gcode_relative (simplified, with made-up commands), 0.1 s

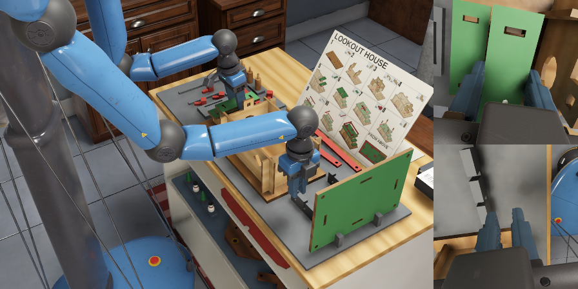R 571 -116 128, 0 0 -100, -84 -54 0, 17. L 417 275 136, 14 9 -99, 52 -85 0, 47. Base. Camera 430 -1030 1063, -5 76 -65, 100 3 -5

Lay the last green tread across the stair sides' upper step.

T2 G91 G1 X0.8 Y0.4 Z-3.9 A0.4 B0.3 C-0.5 S36.9
